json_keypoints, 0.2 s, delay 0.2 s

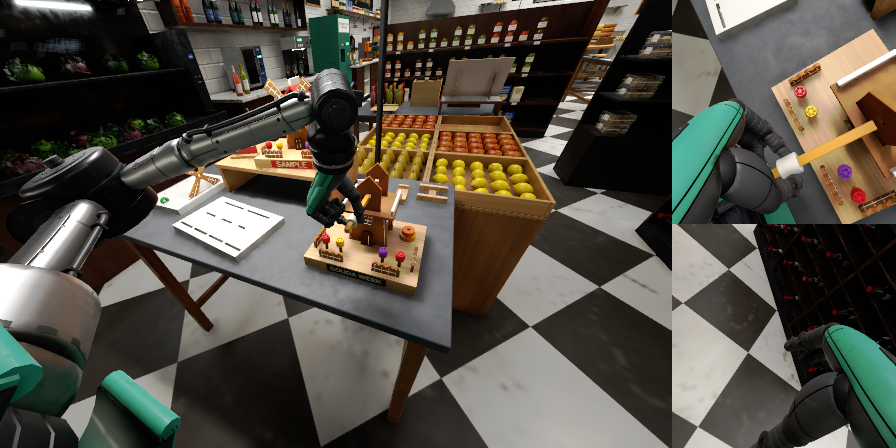R 278 -487 293, 1 0 -100, 78 -62 1, 96, tips 15 -12 123, 21 106 124, 4 106 125, -13 107 122, -28 104 102. L 475 171 188, 20 -46 -86, 2 -88 48, 8, tips 15 -31 124, 15 -62 125, 7 -45 62, -10 -43 56, -22 -42 51. Base. Head 25 30. Camera 155 38 452, 70 37 -62, 42 -91 -7
{"right": {"points": [277.7, -487.1, 413.3, 232.9, -451.2, 293.0, 323.7, -523.4, 293.6], "thumb": [14.9, -12.0, 123.1], "index": [21.1, 105.6, 124.2], "middle": [4.0, 106.3, 125.3], "ring": [-12.5, 106.7, 121.6], "little": [-28.1, 104.4, 102.2]}, "left": {"points": [450.8, 226.6, 291.2, 475.5, 158.9, 194.3, 474.9, 183.2, 181.1], "thumb": [15.4, -30.5, 124.0], "index": [15.4, -61.7, 125.2], "middle": [6.9, -44.7, 62.4], "ring": [-10.4, -43.1, 55.8], "little": [-21.9, -41.7, 51.1]}, "base": [0.0, 0.0, 0.000], "head": [0.435, 0.517]}

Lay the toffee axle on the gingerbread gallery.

{"right": {"points": [277.4, -486.9, 413.4, 232.7, -451.0, 293.1, 323.4, -523.3, 293.8]}, "left": {"points": [449.7, 226.2, 287.9, 476.9, 161.3, 190.2, 476.4, 178.8, 180.5], "thumb": [17.0, -44.3, 120.0], "index": [17.3, -48.0, 120.4], "middle": [6.9, -44.8, 62.4], "ring": [-10.6, -43.5, 55.5], "little": [-21.3, -41.0, 51.3]}}
